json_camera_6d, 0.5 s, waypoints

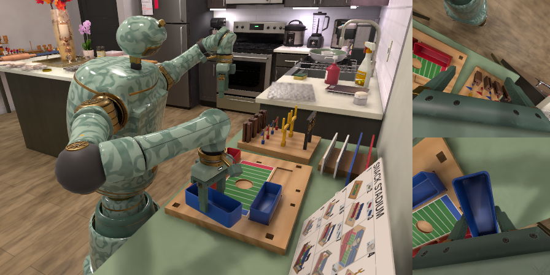R 16 166 740, 0 91 41, -65 31 -69, 57. L 74 -195 1191, 0 91 41, 21 -40 89, 110. Base. Camera 566, 0 -91 -41
{"right": {"position": [0.016, 0.166, 0.740], "rotation": [0.756, 0.265, -0.599, -0.655, 0.308, -0.690], "gripper": 0.057}, "left": {"position": [0.074, -0.195, 1.191], "rotation": [-0.978, -0.083, 0.191, 0.208, -0.405, 0.890], "gripper": 0.110}, "base": [0.000, 0.000, 0.000]}

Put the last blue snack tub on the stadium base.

{"right": {"position": [0.114, 0.120, 0.826], "rotation": [0.312, 0.393, -0.865, -0.950, 0.134, -0.282], "gripper": 0.055}, "left": {"position": [0.074, -0.195, 1.191], "rotation": [-0.978, -0.082, 0.191, 0.208, -0.403, 0.891], "gripper": 0.110}, "base": [0.000, 0.000, 0.000]}
